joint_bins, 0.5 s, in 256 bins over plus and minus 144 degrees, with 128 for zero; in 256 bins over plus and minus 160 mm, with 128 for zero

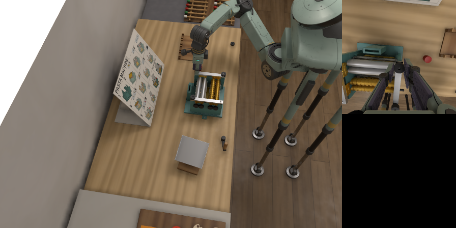R joints 55 113 -70 113 -61 98 59, 622 55 144, 0 0 -100, 8 -100 0, 24. Torso joints 549. Base. Camera 561 1107 1387, 10 -52 -85, -99 -16 -2

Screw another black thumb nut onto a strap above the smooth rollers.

128 128 128 128 128 128 185 0 128 128 128 128
